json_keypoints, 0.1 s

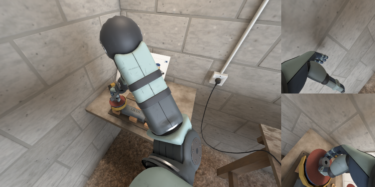R 475 -382 122, -1 0 -100, 97 -22 -1, 30, tips 13 18 104, 20 60 106, 5 61 105, -8 37 47. L 518 133 254, 5 4 -100, -100 -2 -5, 81, tips 13 11 103, 18 -89 104, 3 -90 105, -10 -90 102. Base. Head -58 45. Camera 98 -70 630, 38 -60 -70, -84 -54 0
{"right": {"points": [475.4, -382.2, 242.2, 450.3, -376.3, 122.3, 498.9, -387.5, 122.0], "thumb": [13.4, 18.0, 104.3], "index": [19.7, 60.0, 105.6], "middle": [5.3, 60.8, 105.2], "ring": [-8.2, 36.5, 46.7]}, "left": {"points": [512.7, 128.1, 373.8, 468.1, 131.9, 251.6, 568.5, 133.6, 256.4], "thumb": [12.8, 10.5, 103.2], "index": [17.7, -89.1, 104.2], "middle": [3.4, -89.6, 105.2], "ring": [-10.5, -90.0, 102.1]}, "base": [0.0, 0.0, 0.000], "head": [-1.005, 0.779]}

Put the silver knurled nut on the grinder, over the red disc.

{"right": {"points": [475.9, -382.6, 241.8, 446.0, -390.2, 121.8, 505.1, -373.1, 121.8], "thumb": [12.9, 11.9, 104.4], "index": [19.7, 67.6, 105.6], "middle": [5.3, 67.3, 105.2], "ring": [-8.2, 35.0, 50.2]}, "left": {"points": [512.8, 127.5, 373.7, 468.3, 131.4, 251.5, 568.8, 133.1, 256.3]}, "base": [-0.2, 0.1, 0.000]}
